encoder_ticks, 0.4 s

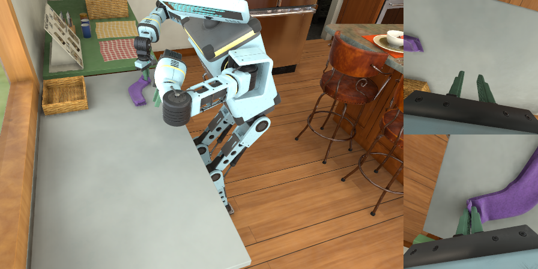R joints 121 77 -116 131 -103 76 -74, 342 -351 831, -5 -4 -100, 76 64 -6, 5. L joints 115 28 -86 135 73 -98 104, 379 78 959, 34 -1 -94, 2 100 0, 30. Torso joints 410. Base. Camera 596 1180 1741, -28 -70 -65, -94 33 5
3423,2920,724,3538,880,2916,1203,5,3358,2366,1070,3585,2874,931,3231,30,410,0,0,2048

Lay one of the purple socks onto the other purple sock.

3437,2754,711,3433,994,3053,1239,0,3355,2367,1067,3585,2871,933,3231,30,411,0,0,2048
